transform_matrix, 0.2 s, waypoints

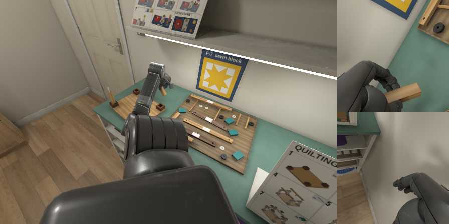R 277 -376 204, -25 4 -97, 95 -16 -26, 96, tips 15 -12 123, 21 106 124, 4 106 125, -13 107 122, -28 104 102. L 108 828 119, -26 33 -91, -78 -62 0, 17, tips 15 -30 124, 24 -62 125, 7 -62 125, -10 -42 56, -22 -42 51. Base. Head 79 44. Camera 6 82 621, 14 71 -69, 98 -19 0
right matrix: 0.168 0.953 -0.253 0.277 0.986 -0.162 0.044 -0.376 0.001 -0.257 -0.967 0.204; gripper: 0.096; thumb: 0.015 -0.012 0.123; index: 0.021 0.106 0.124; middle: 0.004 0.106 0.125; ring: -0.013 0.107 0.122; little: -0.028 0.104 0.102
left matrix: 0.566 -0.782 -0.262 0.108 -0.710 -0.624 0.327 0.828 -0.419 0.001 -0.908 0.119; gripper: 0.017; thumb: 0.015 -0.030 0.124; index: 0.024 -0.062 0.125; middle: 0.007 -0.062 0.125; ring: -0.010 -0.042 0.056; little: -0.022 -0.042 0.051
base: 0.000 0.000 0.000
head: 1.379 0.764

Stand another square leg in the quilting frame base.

left matrix: 0.505 -0.789 -0.351 0.067 -0.649 -0.615 0.448 0.854 -0.569 0.001 -0.822 0.121; gripper: 0.002; thumb: 0.016 -0.046 0.119; index: 0.023 -0.054 0.123; middle: 0.006 -0.054 0.122
